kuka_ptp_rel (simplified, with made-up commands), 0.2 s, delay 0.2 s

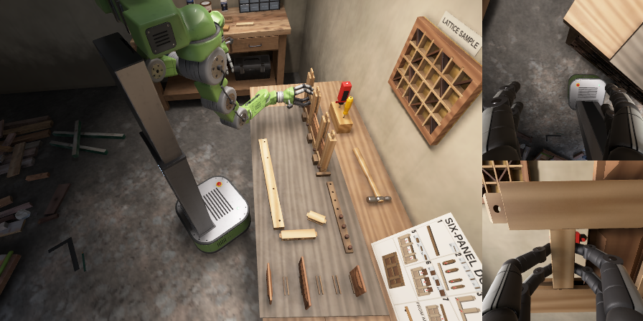R joints -25 16 0 62 63 71 85, 663 -169 181, 82 -57 -1, -1 0 -100, 24, tips 19 -20 146, 18 20 146, -18 20 146, -18 -19 146. L joints 19 -33 90 56 60 -148 131, 426 316 230, 0 0 -100, 0 -100 0, 126, tips 18 74 147, 18 -74 147, -18 -74 147, -18 74 147. Torso joints 815. Base. Camera -202 -848 989, 31 54 -78, 81 -58 -8

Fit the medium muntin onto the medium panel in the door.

R: GRIP(29.5)
R: SET_index({index_x 0.0, index_y 1.3, index_z 0.2})
R: SET_ring({ring_x 0.0, ring_y -2.0, ring_z 0.1})
